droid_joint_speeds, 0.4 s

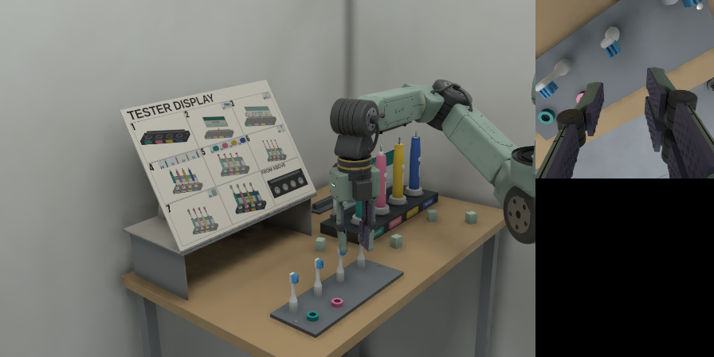R joints 36 110 -69 126 -61 94 127, 514 189 963, 0 -1 -100, -53 -85 1, 36. Torso joints 614. Base. Camera -83 1053 1442, 66 -69 -31, -73 -68 -4

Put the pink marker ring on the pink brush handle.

[-0.52, 0.00, -0.36, -0.10, -0.22, -0.21, 0.22, 0.70, 0.001, 0.000, 0.000, 0.000]
